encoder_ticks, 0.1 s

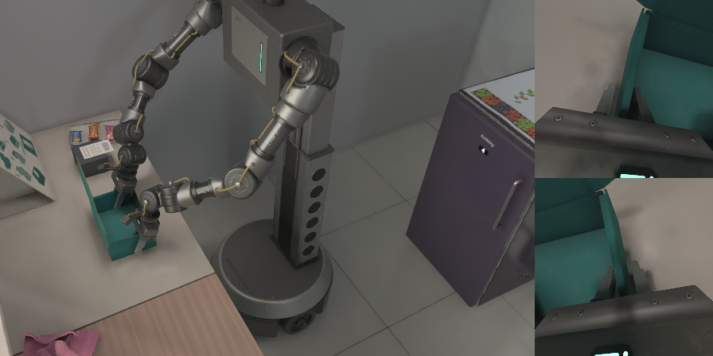R joints 46 16 -85 58 -30 -41 108, 589 -151 28, 42 -1 -91, -4 -100 -1, 28. L joints 32 3 -52 52 -14 -53 61, 598 76 29, 42 -1 -91, -4 -100 0, 30. Torso joints 909. Base. Camera 855 1274 1457, -39 -61 -69, -86 51 3
2571,2225,1084,2712,1703,1578,3273,28,2416,2081,1451,2634,1890,1451,2741,30,909,0,0,2048

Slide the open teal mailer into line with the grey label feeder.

2570,2298,1116,2914,1646,1453,3335,33,2377,2138,1448,2829,1895,1345,2760,30,909,0,0,2048
